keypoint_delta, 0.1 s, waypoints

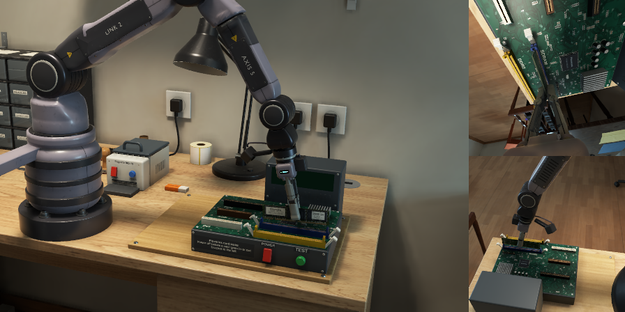R 132 428 1026, 22 97 -7, 30 0 95, 2. Camera 1268, 1 30 95, 100 -3 0

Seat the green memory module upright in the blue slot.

R499502500502501504499501495
